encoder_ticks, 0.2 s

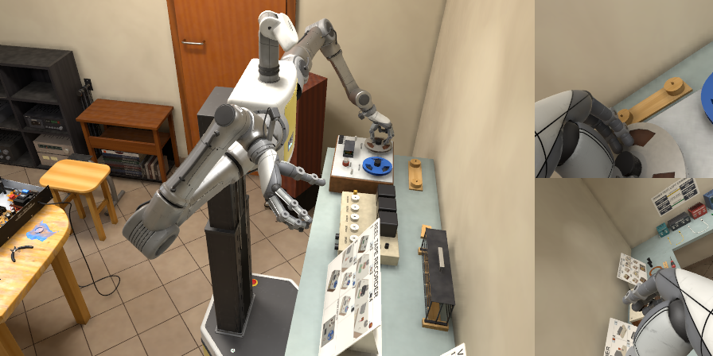R joints -46 67 109 143 -106 104 -49, 258 -530 670, 92 -9 -39, -16 -97 -16, 104, tips 9 -10 133, 25 112 135, 7 113 135, -11 113 131. L joints 30 94 -87 93 -53 -7 154, 453 573 143, 1 -1 -100, -100 -6 0, 34, tips 14 -25 134, 26 -75 135, 7 -76 135, -11 -44 71. Torso joints 908. Base. Camera 321 -1283 1305, -17 78 -61, 98 21 -1
1530,2805,3286,3680,845,3236,1491,104,9,-10,133,25,112,135,7,113,135,-11,113,131,2389,3119,1053,3107,1450,1968,3803,34,14,-25,134,26,-75,135,7,-76,135,-11,-44,71,908,0,0,2048

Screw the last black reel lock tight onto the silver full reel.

1530,2805,3287,3680,846,3236,1490,104,9,-10,133,25,112,135,7,113,135,-11,113,131,2518,3123,871,3153,1607,1880,3721,34,14,-26,134,26,-75,135,7,-76,136,-11,-44,71,908,0,0,2048
